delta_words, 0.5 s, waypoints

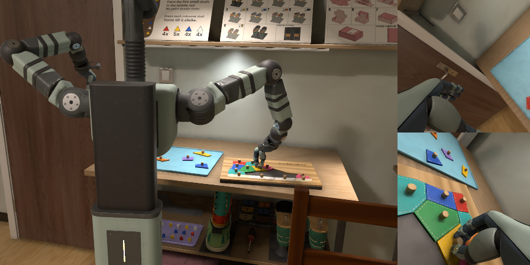R 279 551 1472, -3 100 -1, -41 0 91, 7, tips 12 29 105, 20 48 106, 6 48 105, -9 34 54. L -479 248 1571, 0 100 0, -6 0 -100, 81, tips 13 10 103, 18 -89 104, 3 -89 105, -11 -90 102. Base. Camera 1364, 0 26 96, 100 -2 0

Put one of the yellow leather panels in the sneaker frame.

R down 2 cw 1 tipleft 1 open 2t500499500i500501500m500501500r500500500 L right 0 B500500500
